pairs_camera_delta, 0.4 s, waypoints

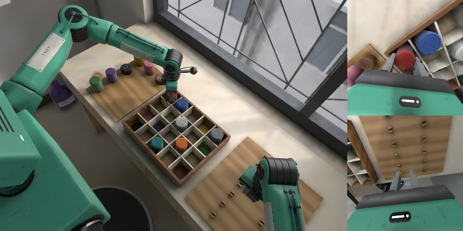R 242 249 732, -2 53 85, 69 62 -37, 25. L -9 -101 1079, -2 53 85, -4 84 -53, 52. Base. Camera 935, 2 -53 -85

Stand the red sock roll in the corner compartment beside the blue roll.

R: position x=+0 y=+0 z=+0 | L: position x=-1 y=+4 z=+5 rotation rx=+0.1 ry=+0.1 rz=+0.0 grip=-10 | base forward=+0 left=+0 turn_left=+0.0
